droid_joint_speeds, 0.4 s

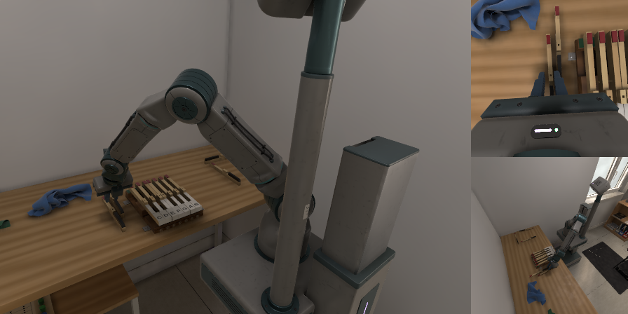R joints -66 38 -32 105 -7 17 50, 551 334 83, 53 0 -85, 1 -100 0, 18. Torso joints 449. Base. Camera -376 561 649, 70 -58 -41, -62 -78 5

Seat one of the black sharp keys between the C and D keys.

[0.00, 0.02, 0.00, 0.00, 0.00, -0.01, 0.00, 0.84, 0.000, 0.000, 0.000, 0.000]
